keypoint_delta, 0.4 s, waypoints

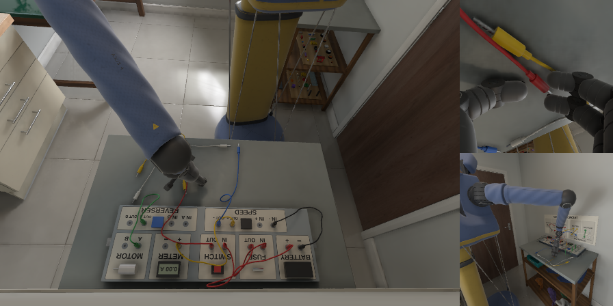R -90 785 387, 6 92 39, -79 -20 58, 20, tips 0 -22 158, 15 21 160, -15 20 160. Base. Camera 793, 7 86 51, 100 -8 0

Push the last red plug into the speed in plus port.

R500500500496499503503501498t500500500i500500499m500500499 B500500500
